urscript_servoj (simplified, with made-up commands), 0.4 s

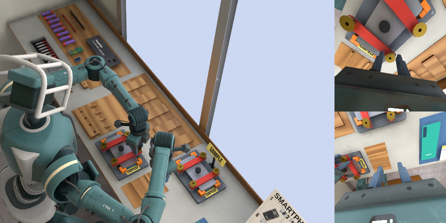R joints 122 73 -103 121 -73 100 -130, 353 -311 173, 0 -1 -100, -1 -100 1, 40. L joints 91 0 -92 89 91 -88 -151, 384 -90 50, 0 0 -100, 87 49 0, 34. Torso joints 366. Base. Camera -154 -991 1545, 39 51 -77, 84 -55 5
right: servoj([2.1336, 1.2724, -1.7999, 2.1197, -1.2747, 1.7517, -2.2747])
right: rq_move(161)
left: servoj([1.5815, 0.0009, -1.6099, 1.5572, 1.5832, -1.5331, -2.6427])
left: rq_move(175)
set_torso([0.366])
set_base([0.000, 0.000, 0.0000])

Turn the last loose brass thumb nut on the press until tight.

right: servoj([2.1464, 1.2711, -1.8129, 2.1185, -1.2715, 1.7496, -2.2760])
left: servoj([1.5853, -0.0018, -1.6116, 1.5529, 1.5880, -1.5298, -1.7016])
set_torso([0.365])
